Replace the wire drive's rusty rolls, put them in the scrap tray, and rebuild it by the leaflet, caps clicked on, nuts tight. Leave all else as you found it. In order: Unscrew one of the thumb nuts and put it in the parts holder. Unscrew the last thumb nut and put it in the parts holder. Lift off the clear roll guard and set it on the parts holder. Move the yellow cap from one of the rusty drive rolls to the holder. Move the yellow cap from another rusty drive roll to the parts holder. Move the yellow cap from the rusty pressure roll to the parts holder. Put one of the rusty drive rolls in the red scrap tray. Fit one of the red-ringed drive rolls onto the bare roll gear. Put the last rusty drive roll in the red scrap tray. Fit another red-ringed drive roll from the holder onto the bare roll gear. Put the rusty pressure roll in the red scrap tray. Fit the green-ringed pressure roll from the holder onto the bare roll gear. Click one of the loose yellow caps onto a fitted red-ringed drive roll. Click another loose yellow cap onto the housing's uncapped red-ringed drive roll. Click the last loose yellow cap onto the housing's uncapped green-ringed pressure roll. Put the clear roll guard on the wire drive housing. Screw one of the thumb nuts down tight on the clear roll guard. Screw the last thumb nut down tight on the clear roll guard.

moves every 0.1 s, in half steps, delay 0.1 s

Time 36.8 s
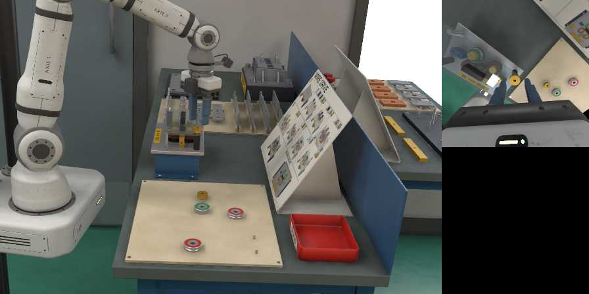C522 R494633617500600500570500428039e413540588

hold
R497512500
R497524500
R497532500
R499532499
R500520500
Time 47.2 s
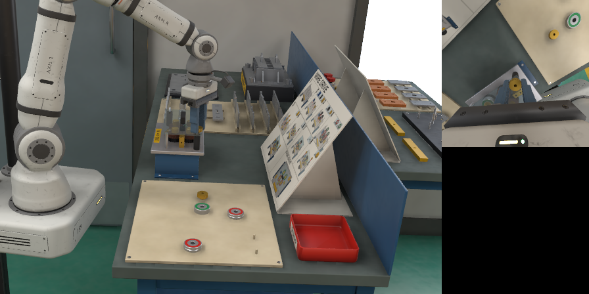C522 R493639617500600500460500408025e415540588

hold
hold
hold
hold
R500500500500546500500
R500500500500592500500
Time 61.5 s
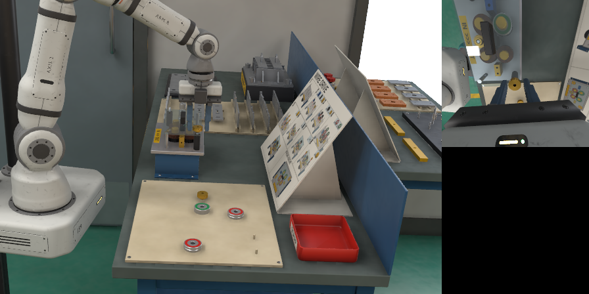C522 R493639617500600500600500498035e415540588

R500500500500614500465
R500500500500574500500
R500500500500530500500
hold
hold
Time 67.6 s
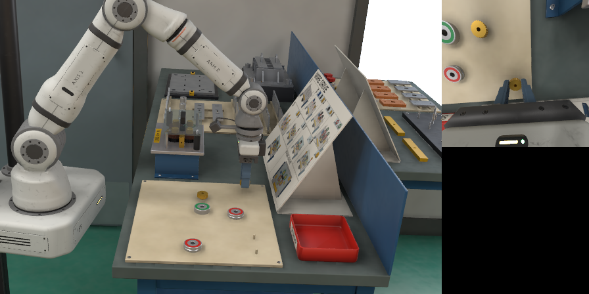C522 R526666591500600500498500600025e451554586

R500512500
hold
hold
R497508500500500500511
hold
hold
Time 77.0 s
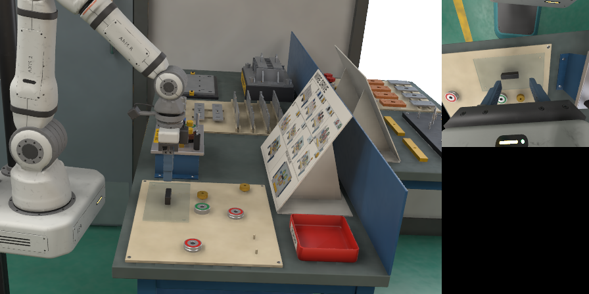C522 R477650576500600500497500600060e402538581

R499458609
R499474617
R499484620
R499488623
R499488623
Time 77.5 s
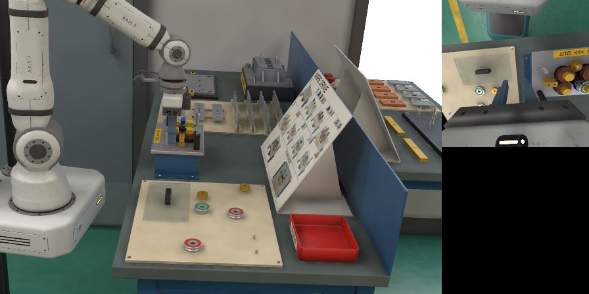C522 R477640602500600499497501600030e398538581

R499488623
R499488620
R499490617
R499498606
R499510586
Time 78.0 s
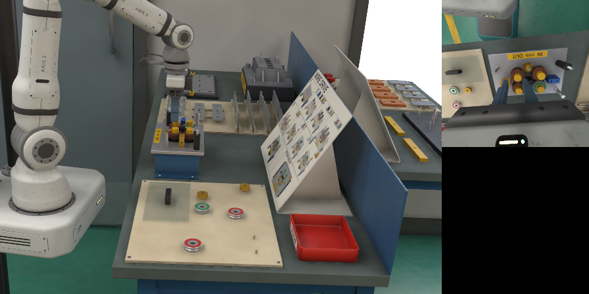C522 R477636632500600499497501600030e406539587

R500528561
R501544533
R500548514
R500538503
R500522500
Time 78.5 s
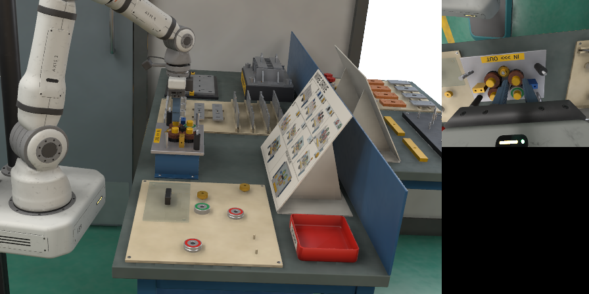C522 R477643646500600499497501600030e414541595

R500510500
hold
hold
R500498500501500499470
hold
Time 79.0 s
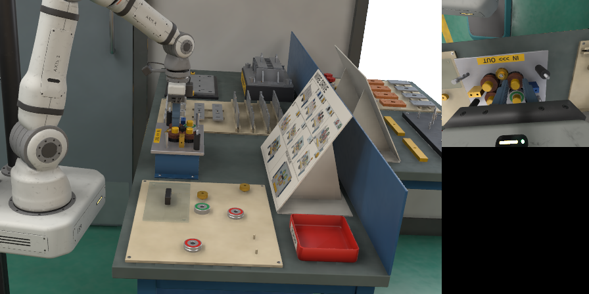C522 R477646646500600500497500600030e415541596

R500500500500500500500
hold
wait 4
R500490500
R501478499
R503454494
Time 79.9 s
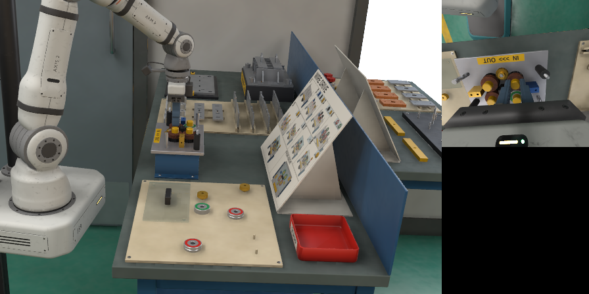C522 R477646646500600500497500600019e415541596

R505442487
R511440468
R518452447
R527474421
R533496405
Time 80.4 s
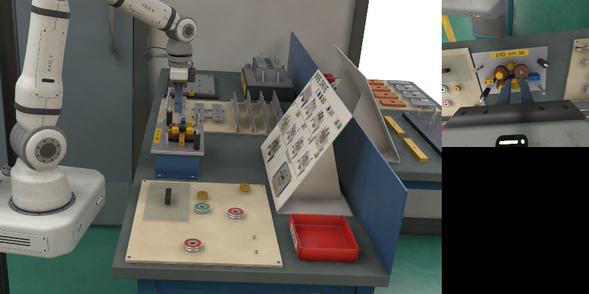C522 R479633640500600500497500600019e409539590

R536510393
R538516392
R539522393
R538530395
R535544400
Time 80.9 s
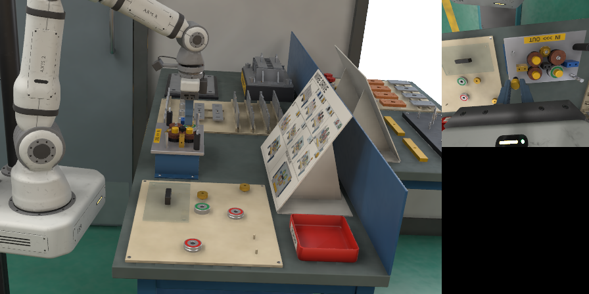C522 R488635615500600501497499600019e408539585

R532560409
R526580426
R521592441
R512596461
R508590476
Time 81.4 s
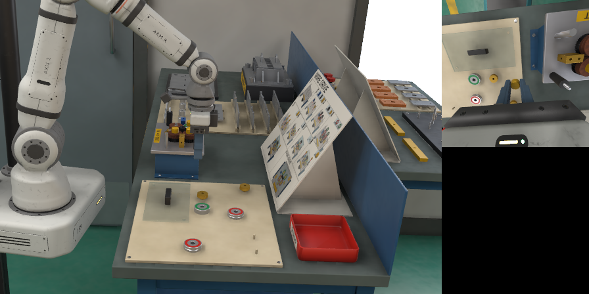C522 R495651594500600500497500600019e419541584

R503572492
R502554496
R500534500
R500522500
R500512500
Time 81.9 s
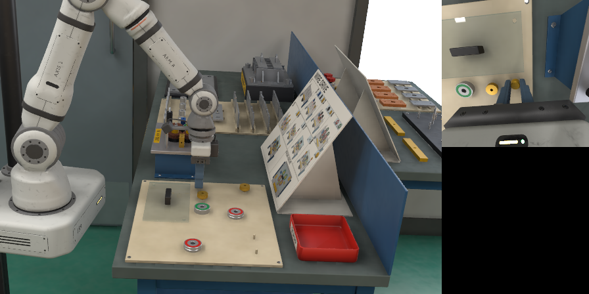C522 R496668590500600500497500600019e430544585

hold
hold
R499504499500500500510
hold
hold
hold
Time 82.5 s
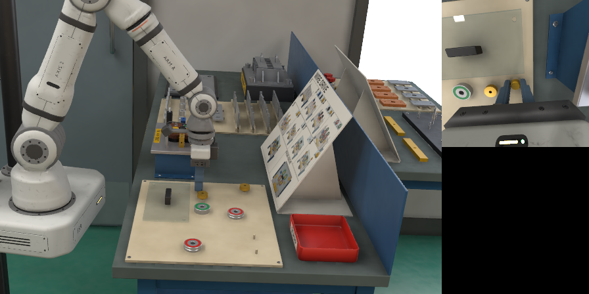C522 R496669590501600500497500600026e431544585

R500492500
R501482501
R498460504
R496438507
R491416517
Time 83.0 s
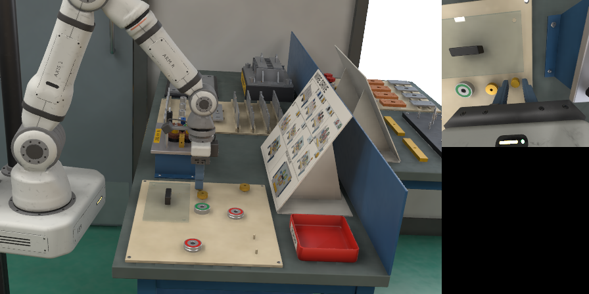C522 R496666591500600500497500600029e429543585

R487404529
R478406549
R469418566
R461438581
R457456594
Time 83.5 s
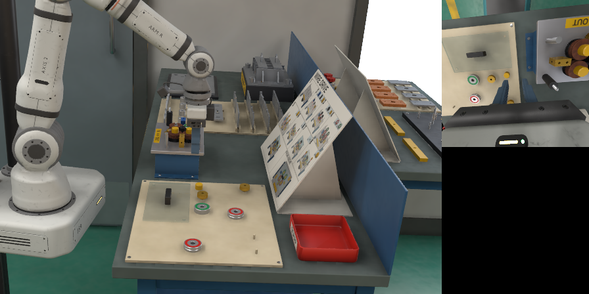C522 R492644600501600500497500600029e412539585

R454474599
R454488599
R458500590
R466510574
R476524553
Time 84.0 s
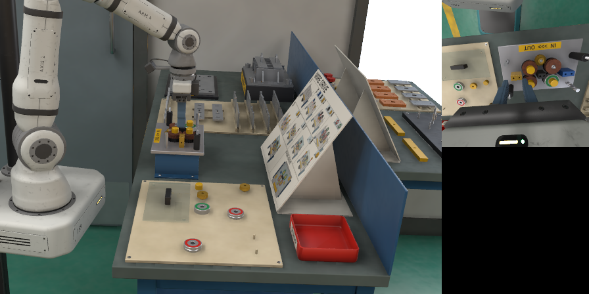C522 R481637623501600500497500600029e406539586

R487538529
R495542513
R498532504
R499520501
hold
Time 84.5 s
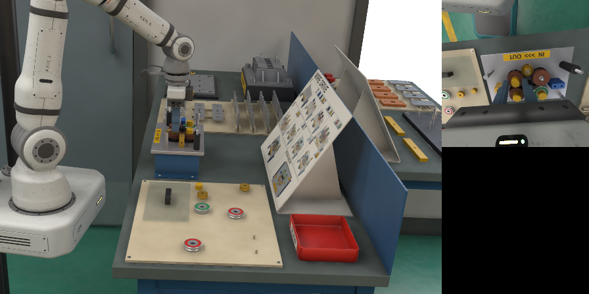C522 R478645631500600500497500600029e410539589

hold
R500500500
R500500500500500500471
hold
hold
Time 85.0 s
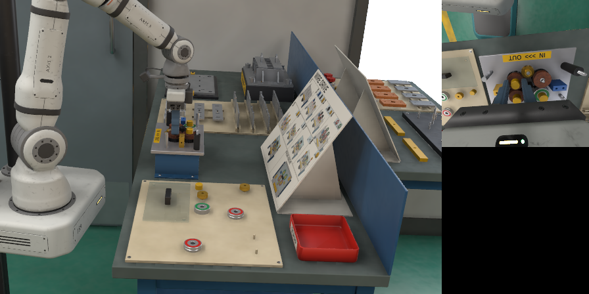C522 R477646631500600500497500600022e410539589

hold
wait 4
R500490500
R501476499
R504454493
R510444485
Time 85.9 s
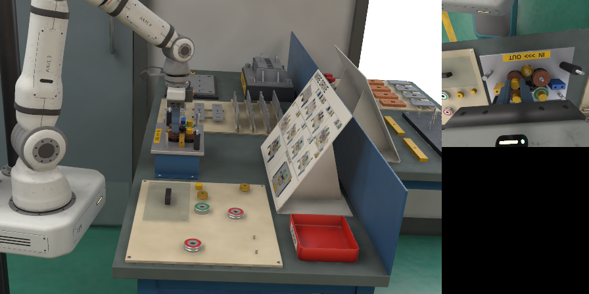C522 R478644631500600500497500600019e409539589

R525444468
R538456447
R555478428
R564496414
R569514410
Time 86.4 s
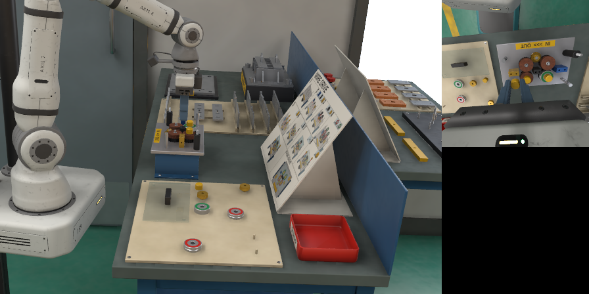C522 R485633621500600501497499600019e407539586

R567528411
R563548418
R557566426
R547584439
R535596453
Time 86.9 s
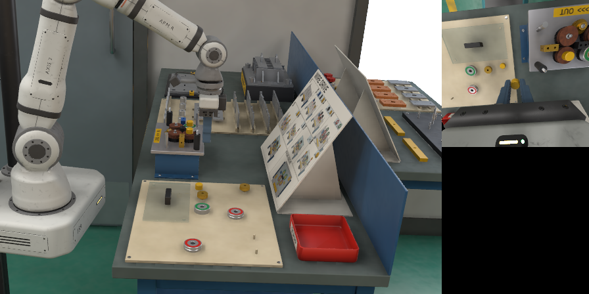C522 R501641600500600501497499600019e420541586

R522600471
R513594485
R506574494
R502554496
R500534497500500500500
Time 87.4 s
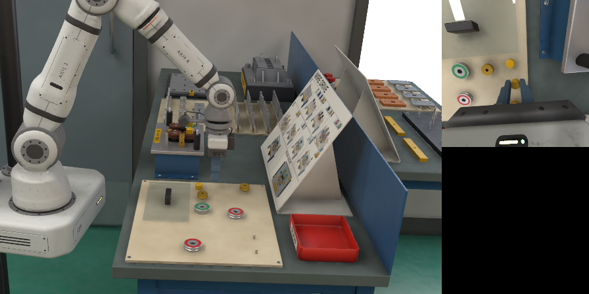C522 R506664592500600500497500600019e435546586

R500524500
hold
R499504501
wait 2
R499504501500500500510
hold
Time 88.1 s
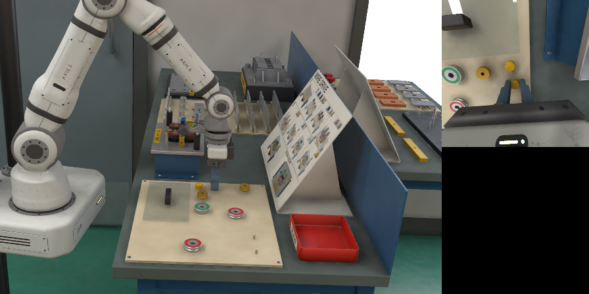C522 R507669592500600500497500600019e439547586

hold
hold
R500494500
R500482500
R500456500
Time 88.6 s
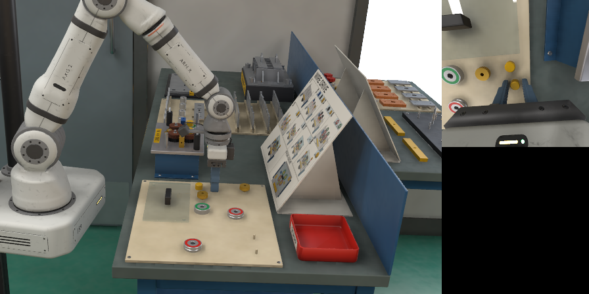C522 R506669592500600500497500600029e439547586

R500428500
R497404506
R491392517
R482392536
R472402557
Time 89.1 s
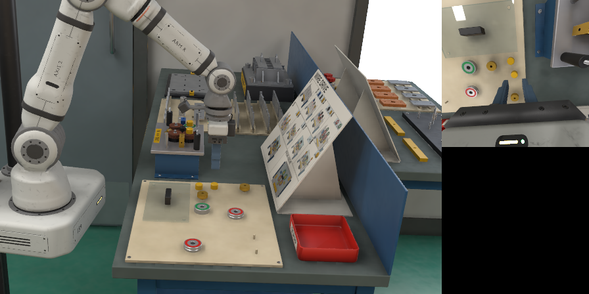C522 R506651594500600500497500600029e427543585

R463424577
R455448592
R451470602
R447488606
R451508596
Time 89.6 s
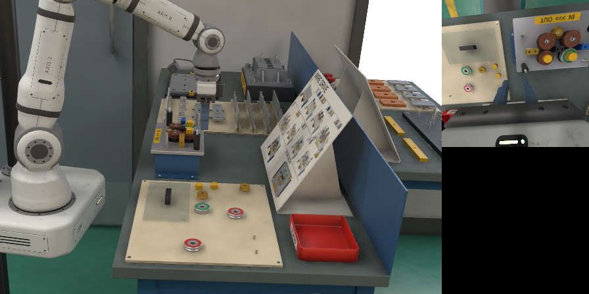C522 R496633613500600500497500600029e415540587

R461528581
R473546556
R485556531
R494552511
R498542504
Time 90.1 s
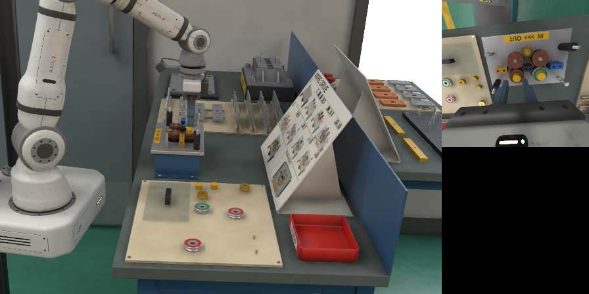C522 R488640631500600500497501600029e415540591

R500524503
R500510500
hold
hold
R500500500500500500471
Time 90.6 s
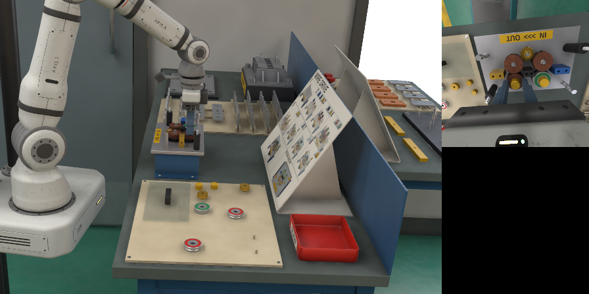C522 R488646631500600500497500600029e418541593

hold
hold
hold
hold
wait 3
R500490500
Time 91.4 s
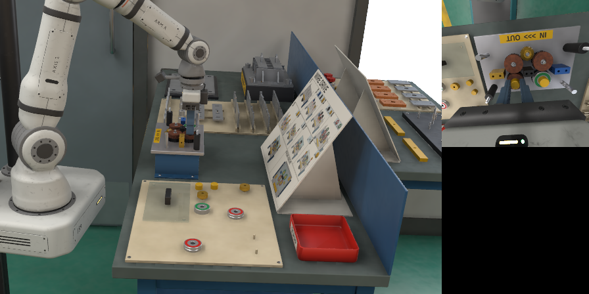C522 R488646631500600500497500600019e418541593

R500478500
R503458494
R509448486
R525452468
R539466449
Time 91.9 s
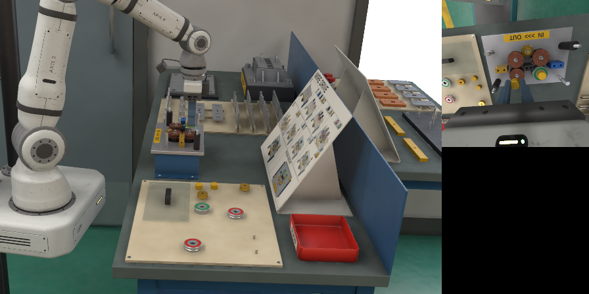C522 R489638629500600500497500600019e415540591

R558484431
R566498418
R570514414
R568524415
R563544421
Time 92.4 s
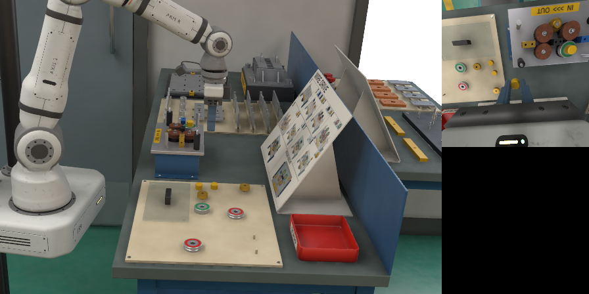C522 R504636611500600501497499600019e420541589

R558560428
R547580442
R535592456
R520596472
R513588485
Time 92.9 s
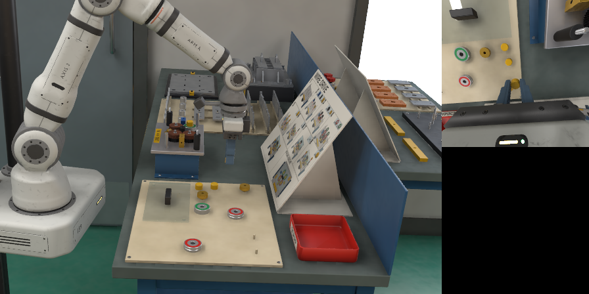C522 R516654595500600500497500600019e436546587

R506568494
R501550499
R499534499
R500522500
R500510500
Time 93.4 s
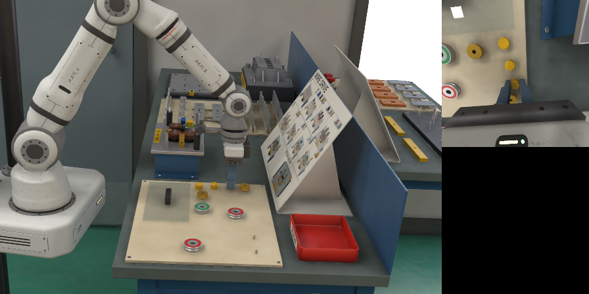C522 R517669594500600500497500600019e446551587

R499504501
hold
hold
R499504501500500500510
hold
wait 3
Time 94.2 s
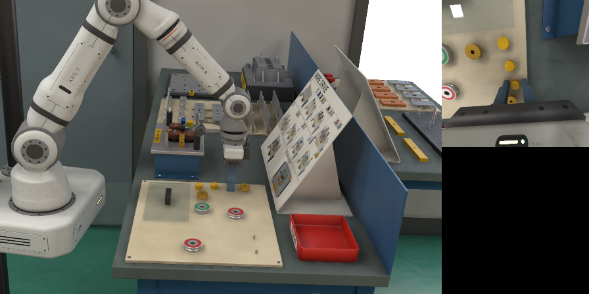C522 R517669594500600500497500600029e446551587

hold
R500494500
R500484500
R499462501
R494436506
R490414515
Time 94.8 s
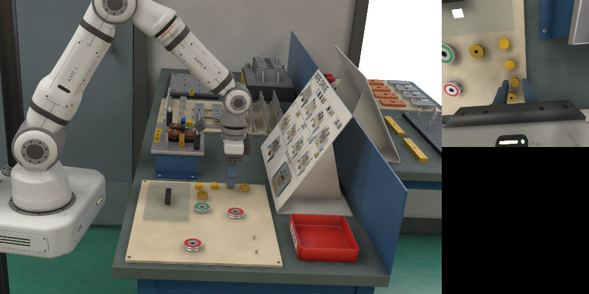C522 R517664594500600500497500600029e444550587

R482402525
R469402537
R458410551
R446428568500500500517
R440448579
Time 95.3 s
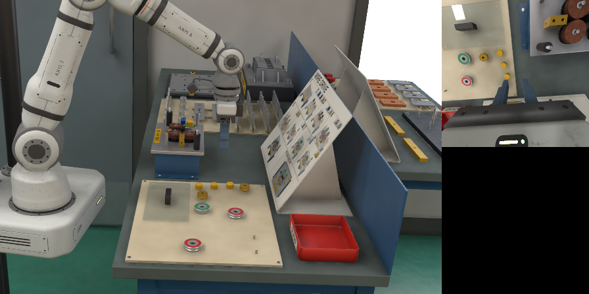C522 R510641603501600500497500600029e429544587

R434468585
R430482589
R429492590
R430498592
R431502590
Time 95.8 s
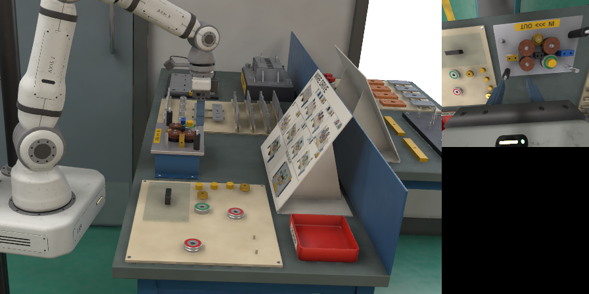C522 R493635625501600499497501600046e416540590

R432502588
R439512578
R453530561
R469548540
R484552521
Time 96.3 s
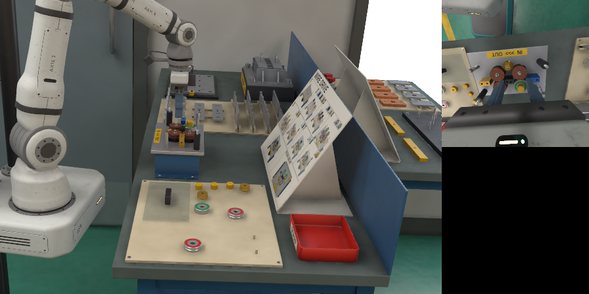C522 R478639644501600499497501600046e412540593

R493546507
R500536503
R500522500
hold
hold
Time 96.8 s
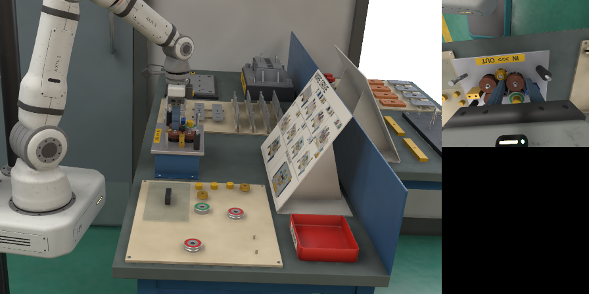C522 R477648646500600500497500600046e415541596

hold
R501500501500500500460
R500500500500500500460
R500500500500500500460
R500500500500500500460
hold
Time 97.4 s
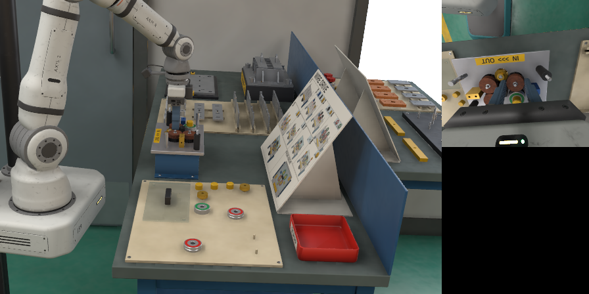C522 R477648646500600500497500600039e415541596

hold
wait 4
R500488500
R501476499
R502458496
R504444493
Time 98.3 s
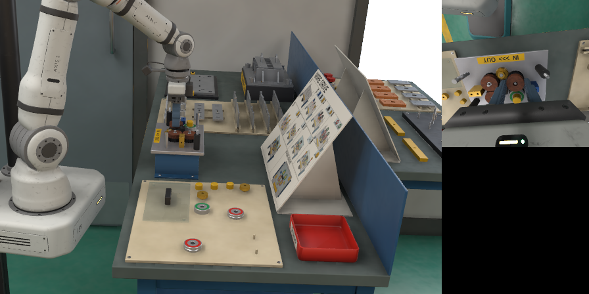C522 R477645646500600500497500600038e415541596

R515430478
R528430460
R547450436
R558474419
R567494408
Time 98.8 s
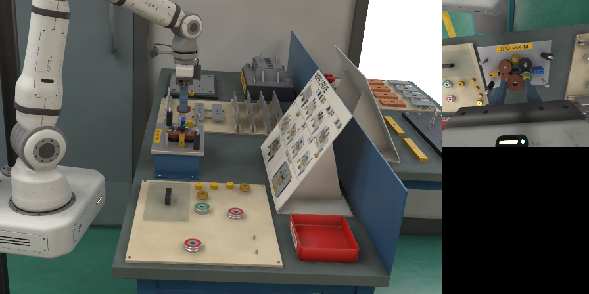C522 R484631636500600500497500600038e410540590

R569502401
R569508401
R569508401
R570508403
R570508403
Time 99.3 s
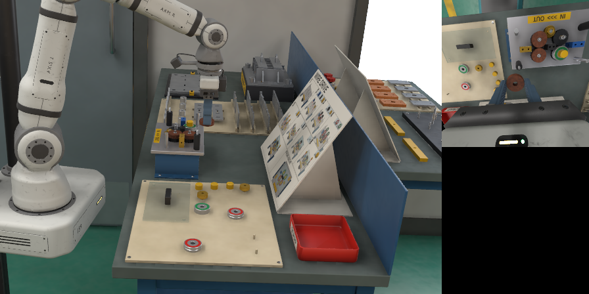C522 R501631612500600500497500600038e416540588

R572508401
R569508401499500501500
R569508401
R570508403
R570508403
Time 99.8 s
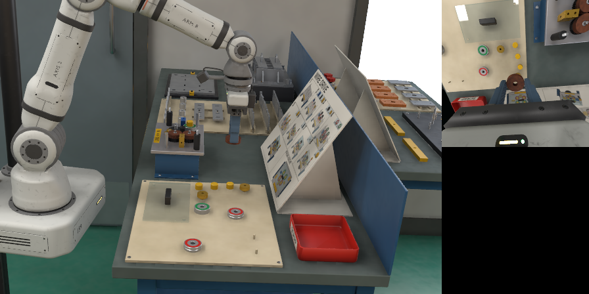C522 R518633587499600500497500600038e430544584

R570508403
R570510403
R570510403
R569508401
R569508401
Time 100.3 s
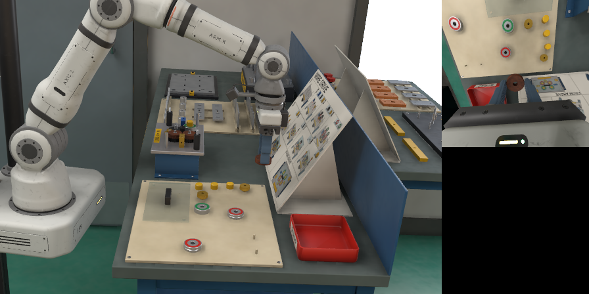C522 R536635562499600500497500600038e446551576

R570508403
R569510404
R567516405
R564528408
R557550421
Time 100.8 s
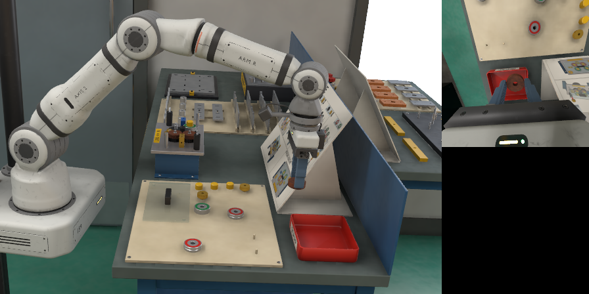C522 R553638538500600500497500600038e463565564

R547570436
R531578460
R515574478
R504554493
R501532499
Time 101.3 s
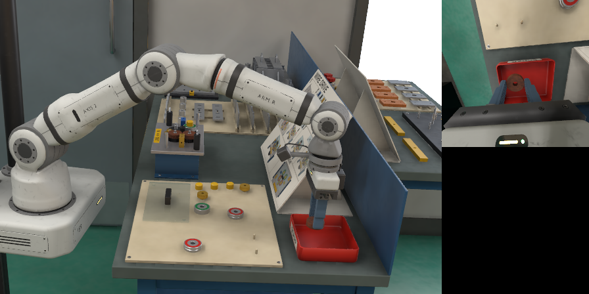C522 R561655525500600500497500600038e475580556

R500514500
R499504501
hold
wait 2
R499512501
R497524503
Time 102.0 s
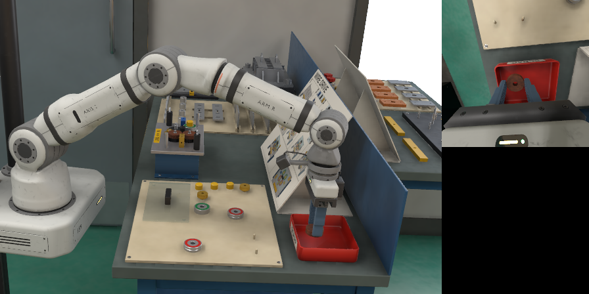C522 R561658525500600500497500600038e476581556

R497542503
R497546503
R499542501
R500528500
R500514500
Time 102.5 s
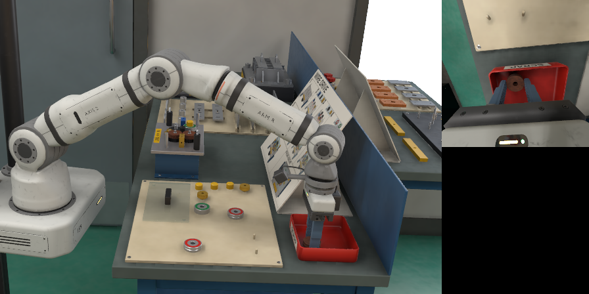C522 R561667526500600500497500600038e477583556

hold
hold
R500506500500500500510
R500506500500500500508
hold
hold
